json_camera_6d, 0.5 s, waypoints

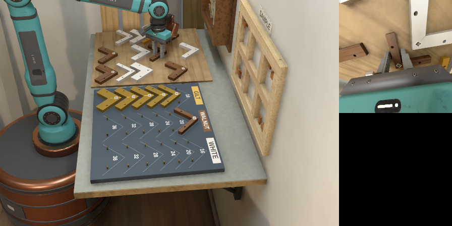R -48 -265 1809, 0 78 62, -78 -39 49, 30. Camera 946, 0 -78 -62
{"arm": {"position": [-0.048, -0.265, 1.809], "rotation": [-0.625, 0.486, -0.610, -0.780, -0.392, 0.487], "gripper": 0.030}}

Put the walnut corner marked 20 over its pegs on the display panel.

{"arm": {"position": [-0.048, -0.271, 1.804], "rotation": [-0.626, 0.486, -0.610, -0.780, -0.392, 0.487], "gripper": 0.000}}
